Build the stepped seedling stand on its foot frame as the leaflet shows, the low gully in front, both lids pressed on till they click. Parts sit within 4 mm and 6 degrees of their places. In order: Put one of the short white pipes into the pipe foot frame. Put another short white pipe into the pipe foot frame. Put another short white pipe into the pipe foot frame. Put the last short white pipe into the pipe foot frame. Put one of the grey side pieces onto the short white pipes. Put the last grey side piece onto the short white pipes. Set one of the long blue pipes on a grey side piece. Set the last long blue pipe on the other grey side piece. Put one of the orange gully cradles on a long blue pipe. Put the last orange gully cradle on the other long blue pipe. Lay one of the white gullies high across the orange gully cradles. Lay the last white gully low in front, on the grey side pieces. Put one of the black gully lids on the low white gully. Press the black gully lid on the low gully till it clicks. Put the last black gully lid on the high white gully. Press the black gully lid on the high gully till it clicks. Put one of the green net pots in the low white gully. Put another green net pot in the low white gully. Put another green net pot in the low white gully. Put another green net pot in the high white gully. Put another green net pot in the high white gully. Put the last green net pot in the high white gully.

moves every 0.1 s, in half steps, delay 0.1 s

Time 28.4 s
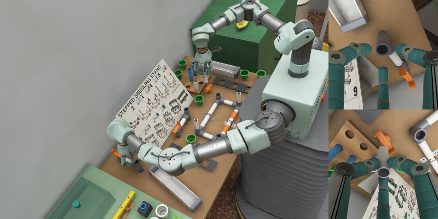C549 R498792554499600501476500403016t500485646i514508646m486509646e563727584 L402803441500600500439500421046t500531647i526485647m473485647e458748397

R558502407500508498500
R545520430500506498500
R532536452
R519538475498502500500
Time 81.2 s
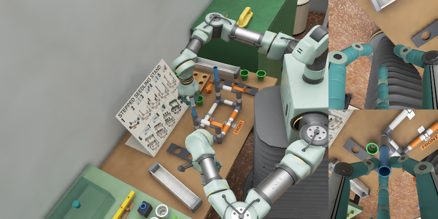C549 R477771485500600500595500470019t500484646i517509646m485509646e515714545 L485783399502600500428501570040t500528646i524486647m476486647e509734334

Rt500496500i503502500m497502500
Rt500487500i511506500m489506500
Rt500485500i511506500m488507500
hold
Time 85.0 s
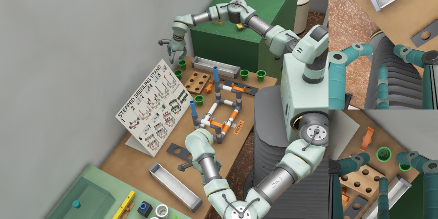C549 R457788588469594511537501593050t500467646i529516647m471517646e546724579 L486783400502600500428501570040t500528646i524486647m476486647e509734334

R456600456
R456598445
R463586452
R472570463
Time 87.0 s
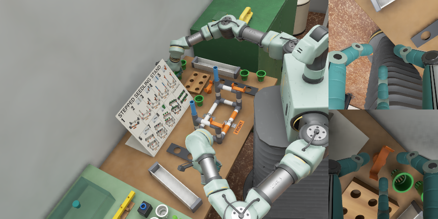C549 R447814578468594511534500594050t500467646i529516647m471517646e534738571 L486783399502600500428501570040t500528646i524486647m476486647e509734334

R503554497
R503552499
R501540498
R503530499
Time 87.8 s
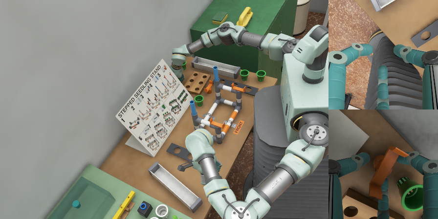C549 R447826578468594511534500594050t500467646i529516647m471517646e533746569 L486783399502600500428501570040t500528646i524486647m476486647e509734334

Rt500503501i496498500m503498501
Rt500504501i495497500
Rt500504500m503498500
Rt500506500i495497500m505497500
Rt500506500i495497500m505497500
Ri495497500
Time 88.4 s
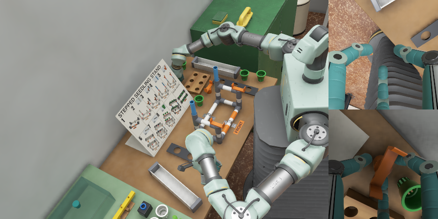C549 R447827578468594511534500594041t500471647i524514647m475515647e533746569 L485783399502600500428501570040t500528646i524486647m476486647e509734334

Rt500505500i495497500m505497500
Rt500506500i495497500m505497500
Rt500506500i495497500m505497500
Rt500500499i499499499m505497499
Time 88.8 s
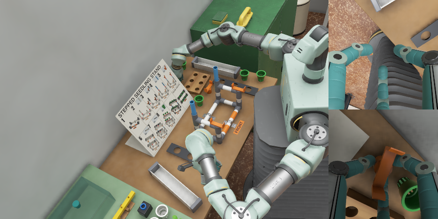C549 R447827578468594511534500594029t500478647i519511647m480512647e533746569 L486783399502600500428501570040t500528646i524486647m476486647e509734334

Rt500503498i495497497m504498498
Rt500507497i491494495m507495496
Rt500511496i487493494m510494495
Rt500511496m510493495
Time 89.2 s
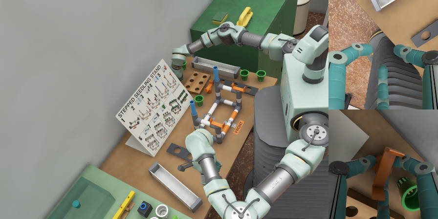C549 R447826578468594511534500594026t500478647i518510647m482511647e533746569 L486783399502600500428501570040t500528646i524486647m476486647e509734334

R505494498i488493495
R513476499m511493495
R526452500i489492495
R544422503
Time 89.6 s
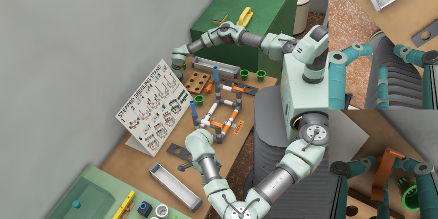C549 R447826578468594511534500594025t500479647i517511647m482510647e533746569 L485783399502600500428501570040t500528646i524486647m476486647e509734334

R560404501
R573392502
R575388501500502500500
R560394490
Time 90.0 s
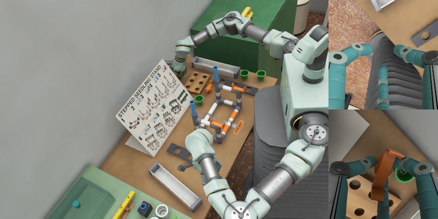C549 R455812579468594512534500594025t500479647i517510647m482510646e543737577 L486783400502600500428501570040t500528646i524486647m476486647e509734334

R537402472e527448513
R523406445501504498500e504450500
R516404420501506498500e493444491
R516404398500506500500
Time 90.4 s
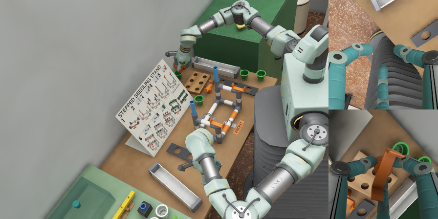C549 R463796576467594512535500594025t500479647i517510647m482510646e551728582 L486783400502600500428501570040t500528646i524486647m476486647e509734334

R518408388500506500500
R521414381498508499500
R522418379498508499500
R521424377498508499500
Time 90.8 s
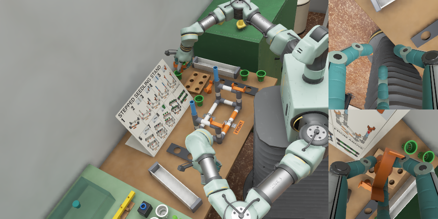C549 R466781559468594513539500592025t500479647i517510647m482510646e549719580 L486783399502600500428501570040t500528646i524486647m476486647e509734334

R521428377500508500500
R521432375501508498500
R522434373501508498500
R523436371500510500500
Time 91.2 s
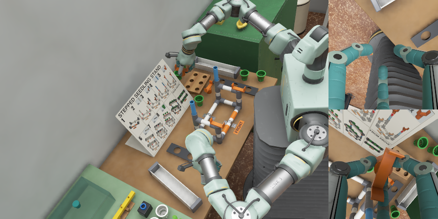C549 R469770539469594515543500590025t500479647i517510647m482510646e543711574 L485783399502600500428501570040t500528646i524486647m476486647e509734334

R524440369500510500500
R523444367500510500500
R523450365500508500500i490492495
R523456365500508500500
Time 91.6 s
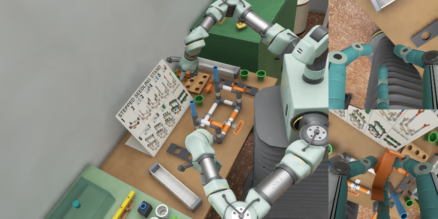C549 R473760517470594517548500588025t500479647i517510647m482510646e534702563 L485783399502600500428501570040t500528646i524486647m476486647e509734334

R523466367500508500500
R522482379498508499500
R519500395498508499500
R513522425
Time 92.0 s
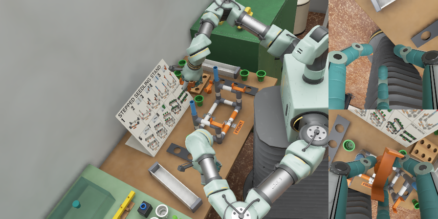C549 R476754495471594518552500585025t500479647i517510647m482510646e525695548 L485783399502600500428501570040t500528646i524486647m476486647e509734334

R510536454
R507532479
hold
hold
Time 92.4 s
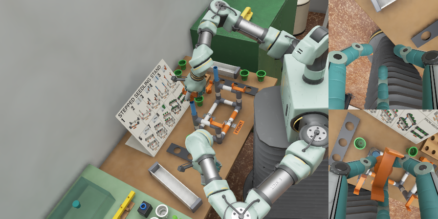C549 R478759485471594519554500584025t500479647i517510647m482510646e519697540 L485783399502600500428501570040t500528646i524486647m476486647e509734334

hold
hold
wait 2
R501498503
R502498505
